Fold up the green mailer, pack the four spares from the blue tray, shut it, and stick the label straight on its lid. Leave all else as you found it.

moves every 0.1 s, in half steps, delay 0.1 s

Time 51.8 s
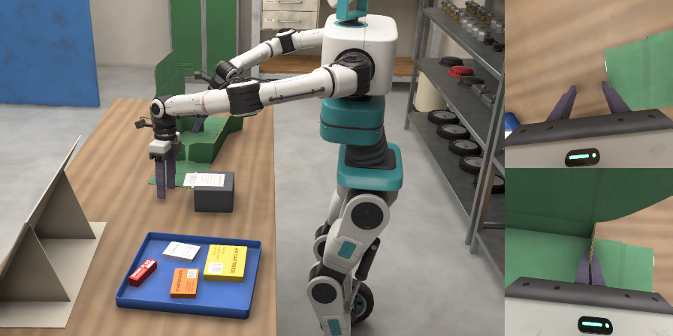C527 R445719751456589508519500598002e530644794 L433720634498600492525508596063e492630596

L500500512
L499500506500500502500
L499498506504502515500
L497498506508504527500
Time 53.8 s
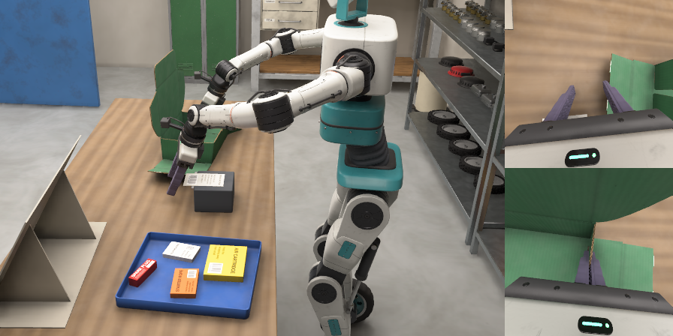C527 R445719751456589508519500598002e530644794 L437714637463591521492475596069e508629570

L505462531535498493500
L504458539533502493500
L505452547525508494500
L508452554519512493500
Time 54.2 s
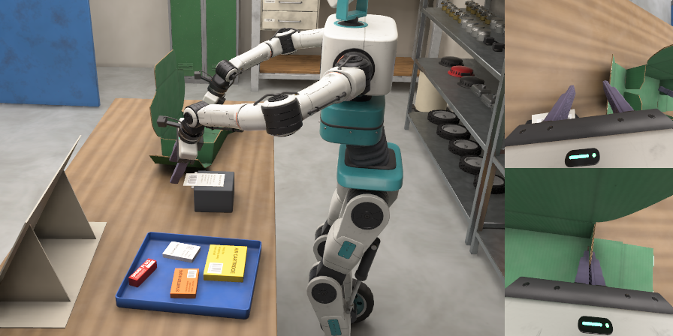C527 R445719751456589508519500598002e530644794 L438704644468584543490451587069e513629566

L509458560513516494500
L507464562511518496500
L502468565510520498500e474496524
L502476567510520498500
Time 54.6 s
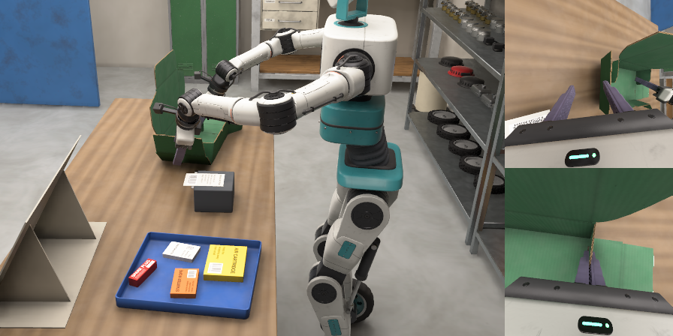C527 R445719751456589508519500598002e530644794 L440695657477580555499443582070e510629568

L504482571509520497500
L506490572508518499500
L506498570508516499500
L506506570508512499500
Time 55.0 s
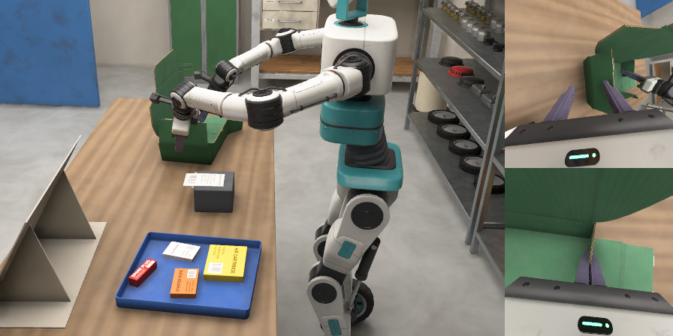C527 R445719751456589508519500598002e530644794 L442691672487576563510437577070e504630576

L506514570506508499500
L504520565504502501500
L500532557496500501500e476498541
L497538550485500504500e470488552
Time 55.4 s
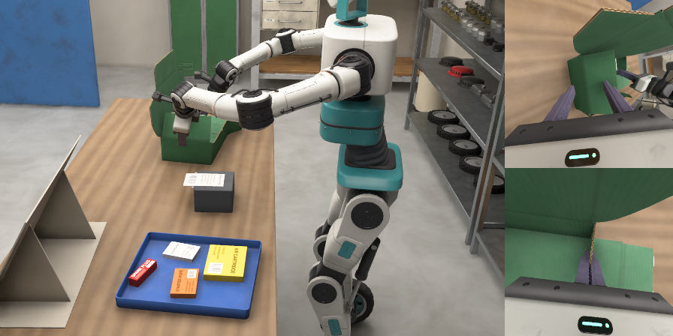C527 R445719751456589508519500598002e530644794 L443694687491574567513434574070e498633584

L497536536473500504500
L499530522467498505500
L498526512463498507500
L499522506463500507500
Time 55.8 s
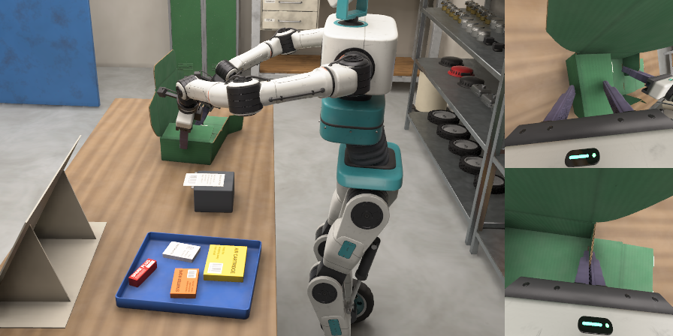C527 R445719751456589509519500598002e530644794 L443701694488585551515451586070e492629596

L500522502463500507500
L500524500463500507500
L500526498463500505500
L499530494463500503500
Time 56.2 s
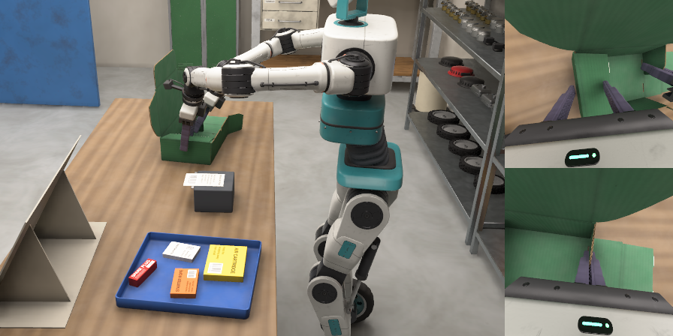C527 R445719751456589509519500598002e530644794 L443705694484595526517477596070e487623610

L498534486463500503500
L499532480467500501500
L499526478473500502500
L497520481479500503500
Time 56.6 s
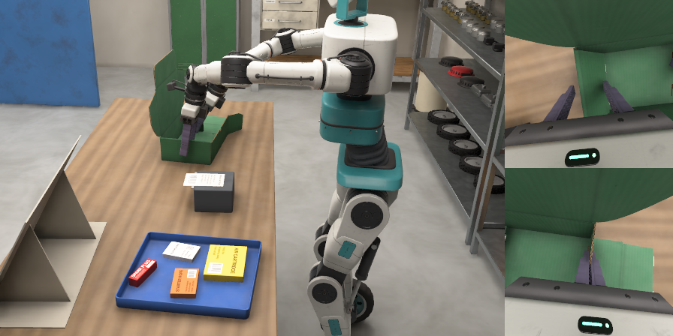C527 R445719751456589509519500598002e530644794 L443712691482598501517502599070e486622625

L498512490
hold
L498502498
hold
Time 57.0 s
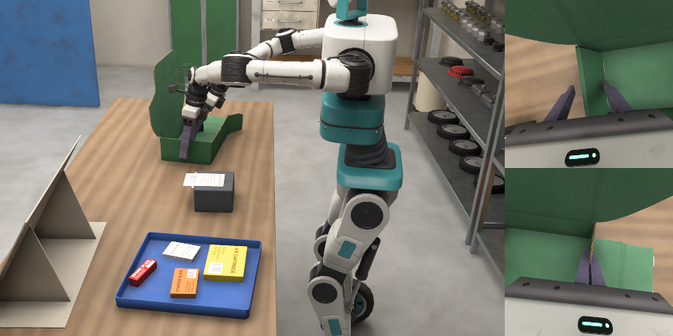C527 R445719751456589509519500598002e530644794 L443713689481598495517508598070e486622629

L498502498498500500460
L494502497496502499460
L491504495492502501460
L491504493490502502500
L495506491490500502500
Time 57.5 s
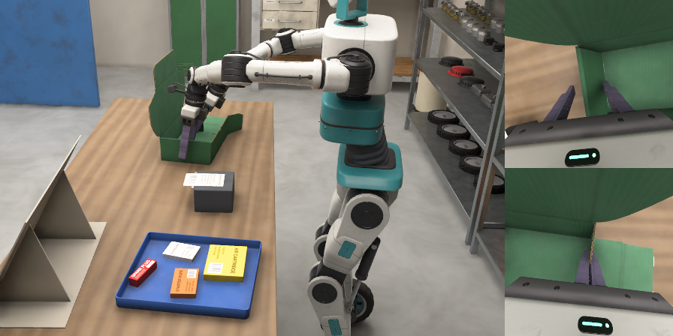C527 R445719751456589509520500598002e530644794 L442713688481598492518511598070e486622630

L497504493494500501460
L496504489496500501474
hold
hold
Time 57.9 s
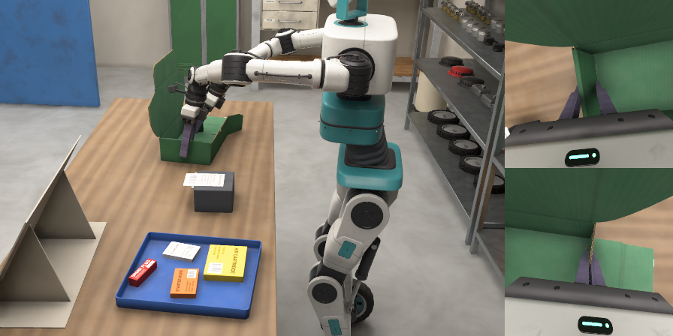C527 R445719750456589508519500598002e530644794 L442714688480598490519514597033e486622632

hold
hold
L500508500494500501500
L500506500496500501500
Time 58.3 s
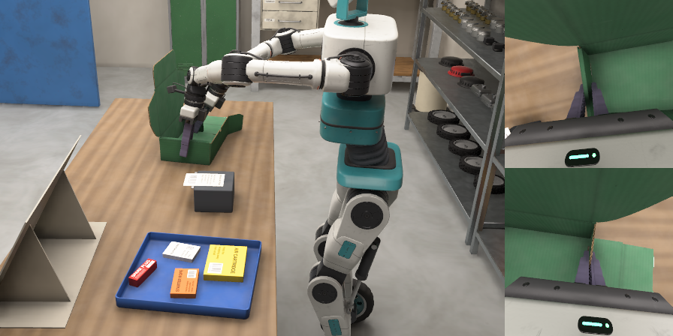C527 R445719751456589509519500598002e530644794 L442713687480598491518513597015e486622630

L500508500506500499500
L500510500517498496500
L500514498515498496500
L499520496506500499500
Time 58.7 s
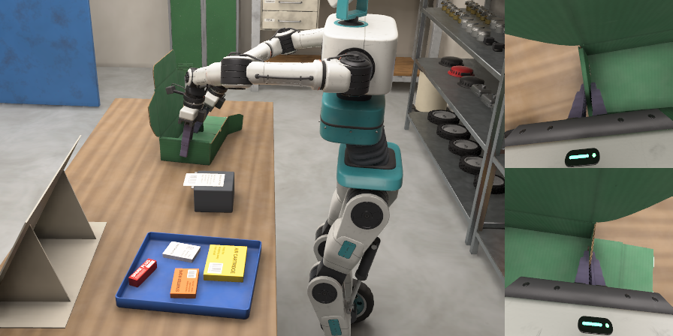C527 R445719751456589509519500598002e530644794 L442714688482598500519503598010e486623625

L499526496
L499530496498498500497
L501524496
L501518496500498498507
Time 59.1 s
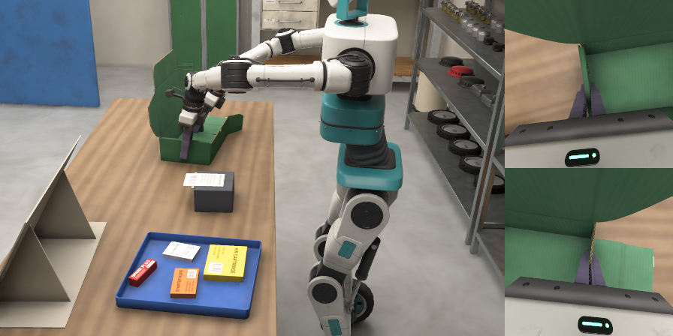C527 R445719751456589509519500598002e530644794 L442716688482598504519500598010e486624623

hold
hold
hold
hold
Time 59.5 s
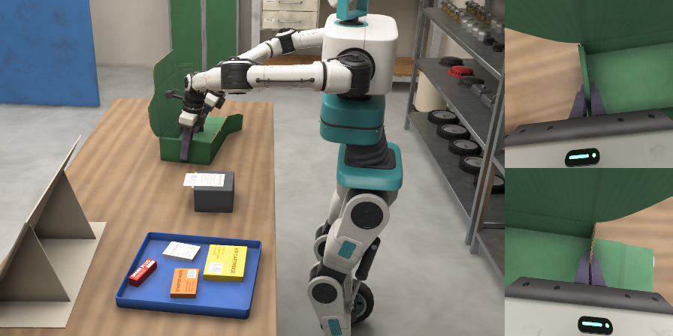C527 R445719751456589509519500598002e530644794 L442717688482598504519500598010e486625623

hold
hold
R498502500
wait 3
R498502500500500500514 L498506498498500500490
L498502500
L498500502
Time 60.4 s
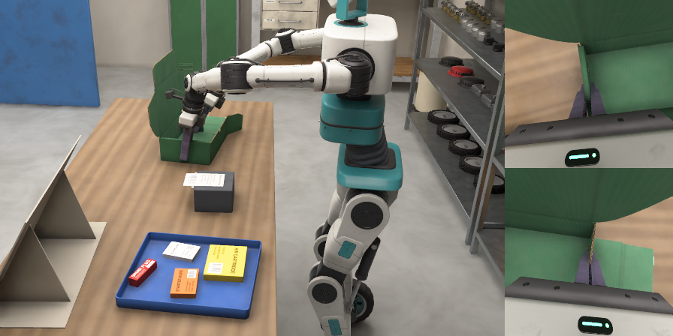C527 R445719751456589509519500598002e530644794 L442717688482598503519500598009e486625623

R500502500 L498500502500500498500
R506498503
R512492502
R516476500
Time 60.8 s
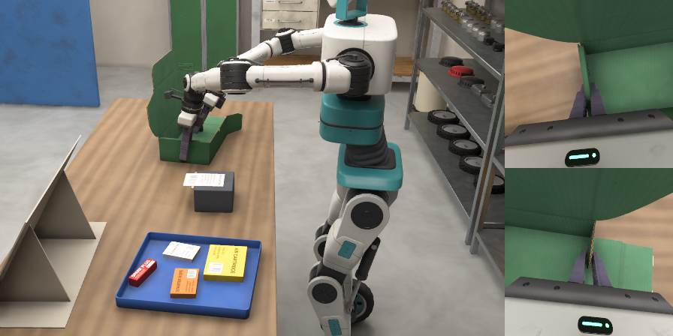C527 R446718751456589509519500598016e530644794 L441717688483598503519500598009e486625623

R521460497
R525448494 L501500492
R529440492 L501500480
R536436491 L501500468500498500500
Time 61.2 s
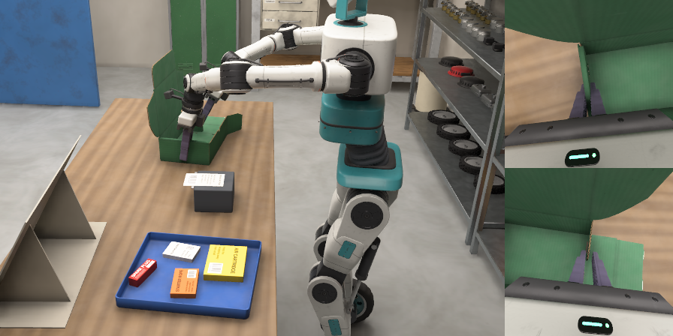C527 R450709750456589509519500598016e532641797 L441717687483598503519500598009e486625623

R540436488500500498500 L500500462500496500500
R554452476499498492500 L501500456
R566472463498498484500 L501500450500496500500
R569486456497498481500 L501500452
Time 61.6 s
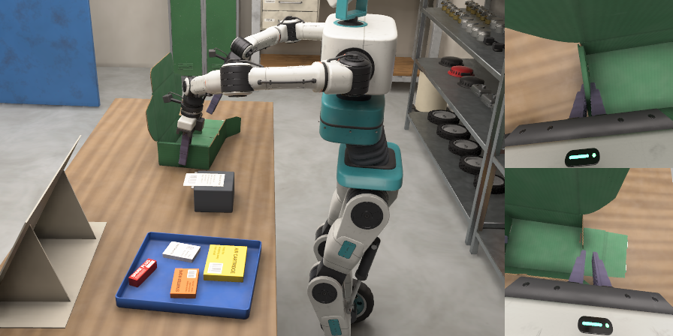C527 R461697746459591508519500598016e534635801 L441717678482598503517500599009e487624615

R572494452497496479500 L500500458
R574498452497496479500 L499500467500498500500
R572502454497496479500 L499500478
R563514457497498481500 L500504488500498498500
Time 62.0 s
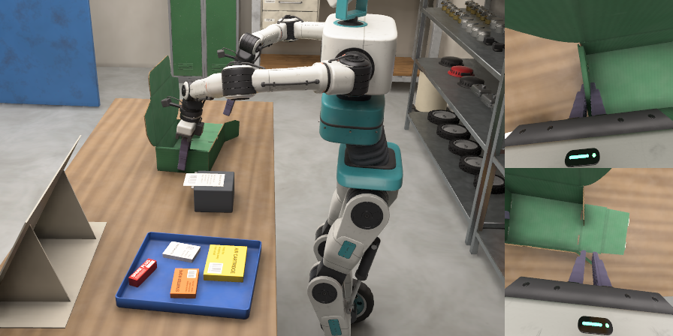C527 R477695736472596505516500599016e532634799 L441717669482598503515500599009e488623607

R554528464496498483500 L501508496
R538548475498498490500 L500510498
R522564487499498494500
R509566493
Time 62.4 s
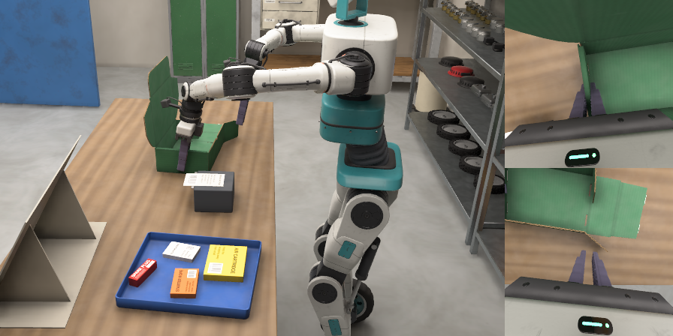C527 R488703729482598503514500599016e530637796 L441717669482598503515500599009e488623606

R498556502
R484532528
R470512552
R453500556498500498500
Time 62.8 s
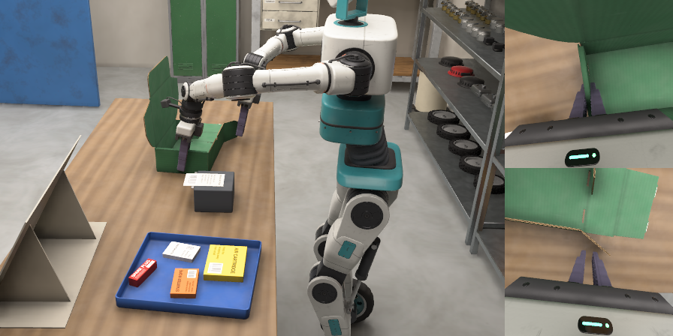C527 R486713733483598503514500599016e531642796 L441717668482598503515500599009e488623606

R438498547
R427498530499500494500
R422498509499500490500
R424498483499500490500
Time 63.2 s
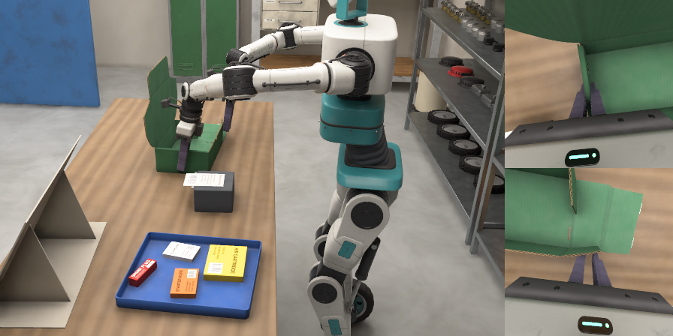C527 R472713741487599501514500599016e532640797 L441717669482598503514500599009e488623606

R433500462499500490500
R446500443498500488500 L504510499
R462498430498502488500
R487498423499502492500
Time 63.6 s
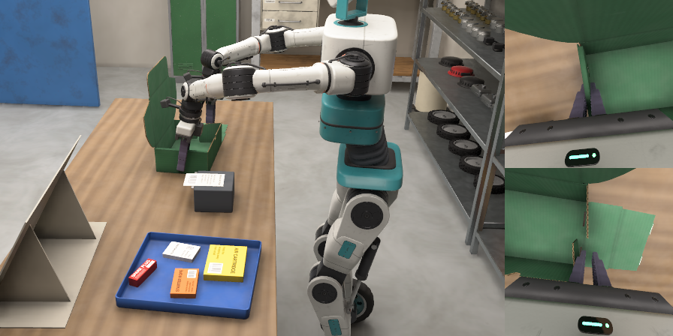C527 R459712732497600500514500599016e520640782 L441717668482598503514500599009e488623606

R509500425501500496500
R519502442
R520502461
R515502480
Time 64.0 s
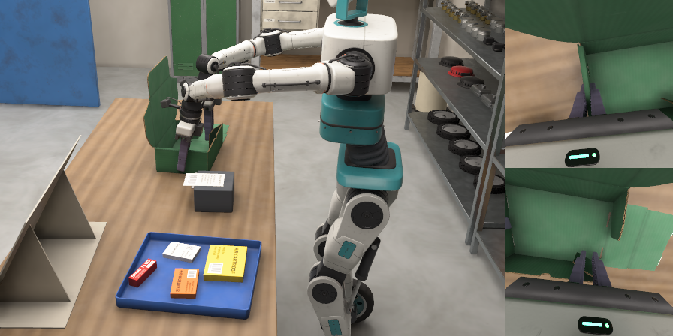C527 R461712718500600500514500599016e514640770 L441717668482598503515500599009e488623606

hold
hold
hold
hold
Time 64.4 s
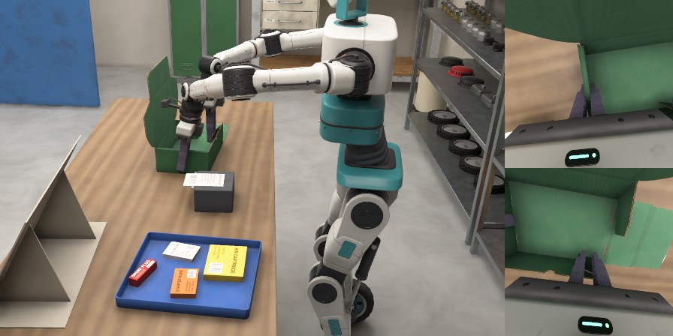C527 R462712716500600500514500599016e514640770 L441717668482598503515500599009e488623606

R497500504
R489500517
R483500534
R479502558
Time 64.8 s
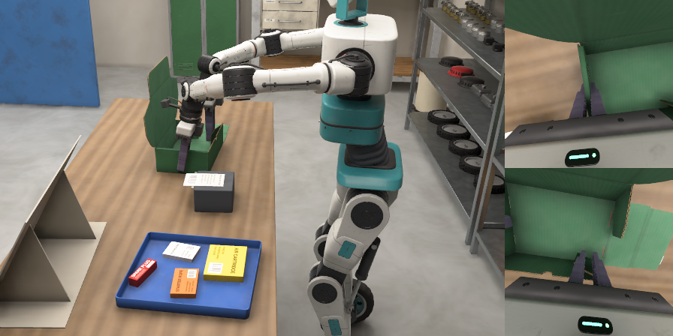C527 R461712718500600500514500599016e514640771 L441717668482598503515500599009e488623606

R485502575
R508500584
R529500587
R525502593502498500500
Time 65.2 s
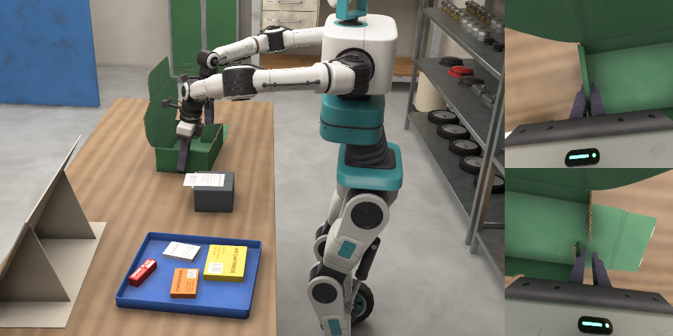C527 R461712735500600500514500599016e518639779 L441717668482598503515500599009e488623606

R510502597504496499500
R497502599506494499500
R491500602506494499500
R489500601506496499500
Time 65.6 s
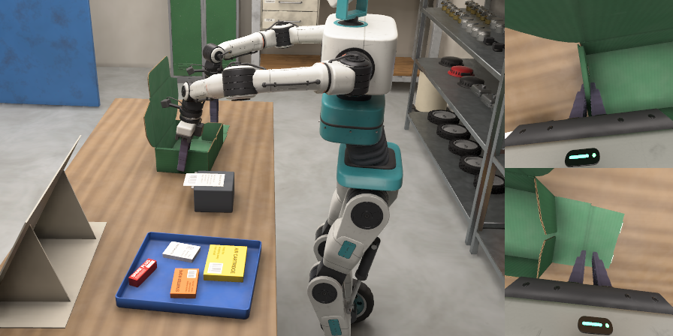C527 R463712756500600503511497599016e526638792 L441717668482598503515500599009e488623606

R487502599506496499500
R488502591506494499500
R490500581
R490500565504498499500
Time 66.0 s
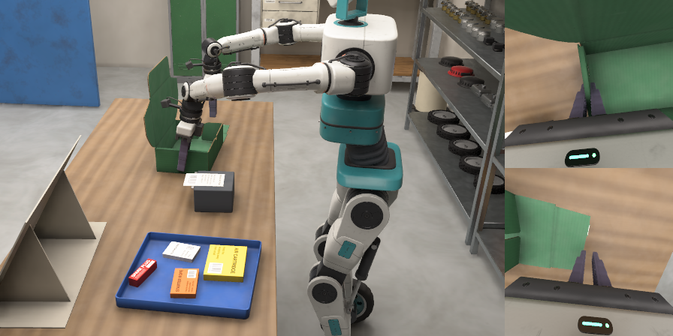C527 R460712777500600507507493600016e530636797 L441717668482598503515500599009e488623606

R493500545504498499500 L502510500498500498500
R496500524
hold
hold
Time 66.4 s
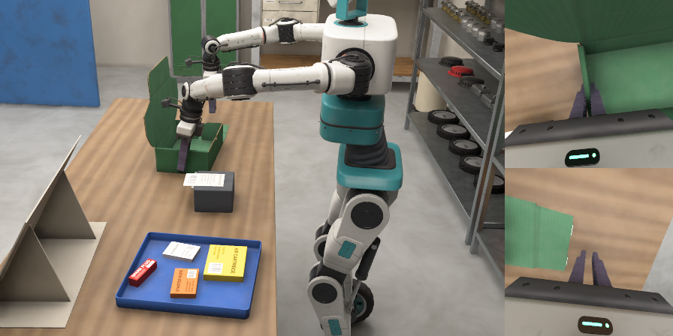C527 R459712786501600508506492599016e531636798 L441717669482598502514500599009e488623606

hold
R498502500
R498504500500500500540
R496518501500498500540
R492530501500498500540
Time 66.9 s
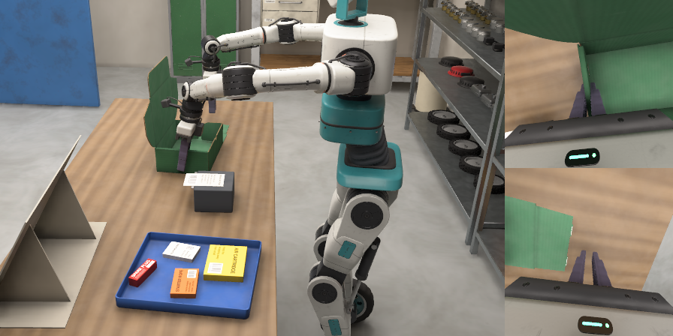C527 R459712786501600508506492599016e531636798 L441717669482598502514500599009e488623606

R494532499500500500540
R496528497500500500540
R499520496500500500531
R499510492
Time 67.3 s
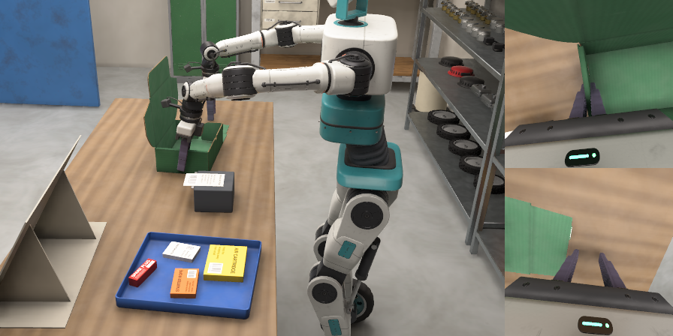C527 R458719786501600508505492600056e530638796 L441717669482598502514500599009e488623606

R498504488
R496502485
R498502490
R497500491499500504500
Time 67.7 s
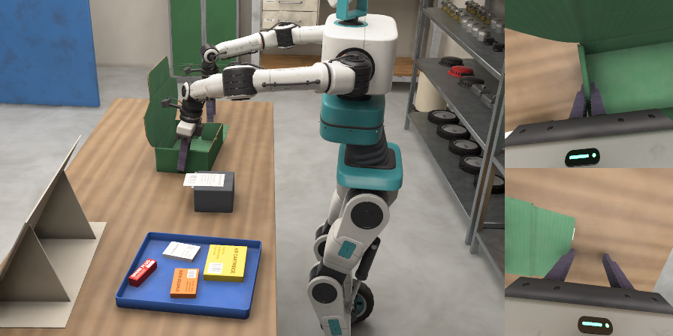C527 R458720784501600509505491599070e529639795 L441717669482598502514500599009e488623606

R497500493500498516500
R497498493500496528500
R497498493499496534500
R497498493499498534500
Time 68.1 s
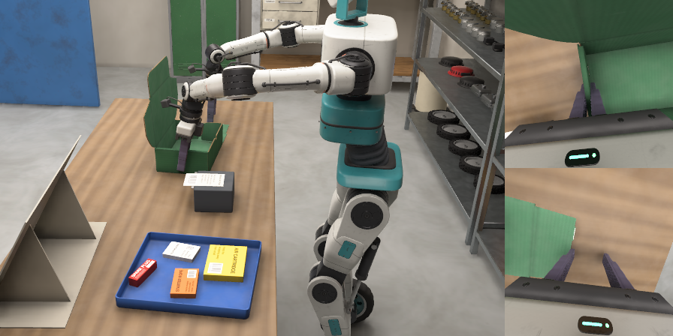C527 R458719784489599510505491599070e535639801 L441717668482598502514500599009e488623606

R497498493499496534500
R499498494497498532500
R503498492495506519500
R505500491495516507500
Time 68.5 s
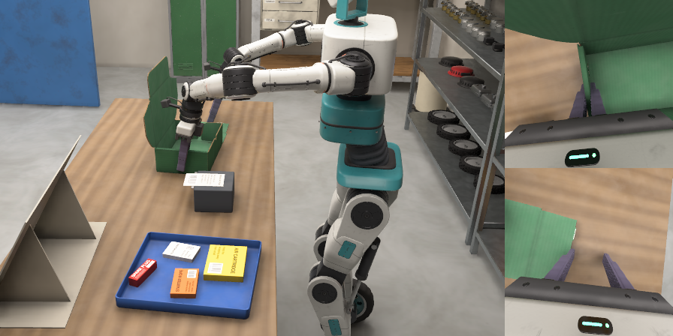C527 R458719784464593510507492599070e547640809 L441717668482598502514501599009e488623606

R509500491494528501500
R513500492494532501500
R509498493490522502500
R501496494485510504500
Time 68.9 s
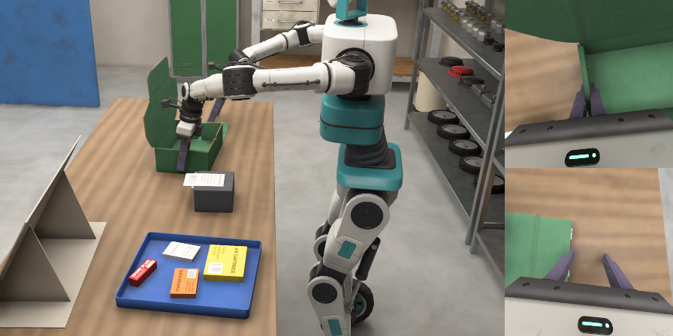C527 R460719783463592514525495597069e549641810 L441717668482598502514501599009e488623606

R497492493479506505500
R497486493473508506500
R499480490469510505500
R502476486467512505500
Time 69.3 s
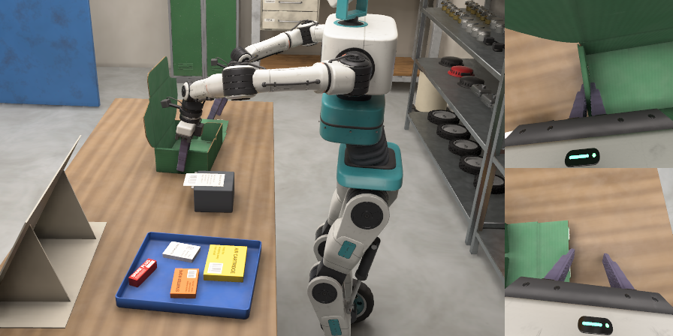C527 R460717783460592504532510594070e553640812 L441717668482598502514501599009e488623606

R501472480465510505500
R498468475465506505500
R495462469463502503500
R494456461465498503500
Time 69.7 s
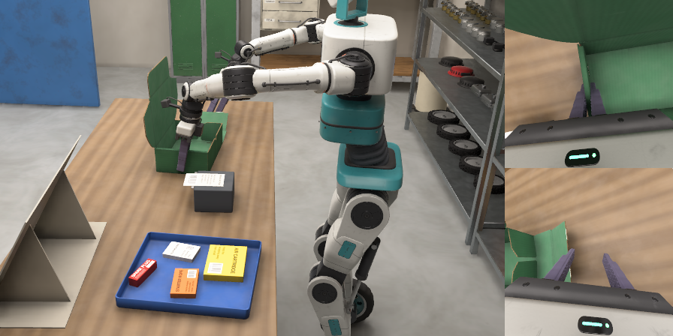C527 R461711779457589483538535586070e560639815 L441717668481598502514501599009e488623606

R491452454473492502500
R492454448480488499500
R489458440484484498500
R487464437488482498500
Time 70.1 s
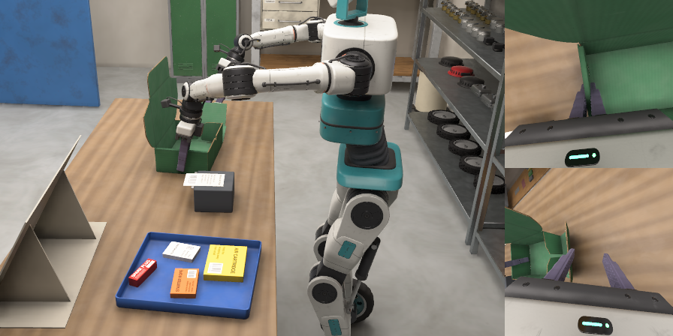C527 R459700769457582463534553578070e560638815 L441717668481598502514501599009e488623606

R483468437490480501500
R483476435490480501500
R482482433492480501500
R482488433491482503500
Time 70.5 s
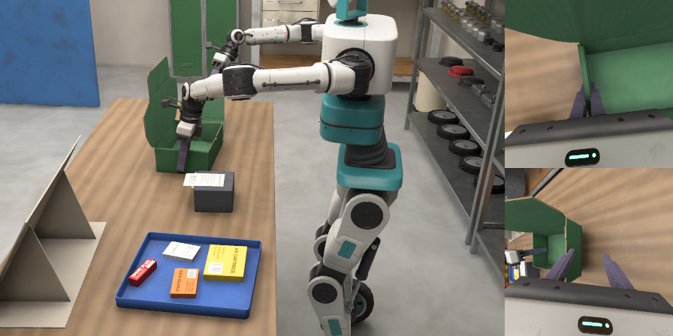C527 R456693755464579450522560577070e552640812 L441717668481598502514501599009e488623606

R484498431491484503500e461508476
R486506431494486501500
R484514433494492501500
R485522437
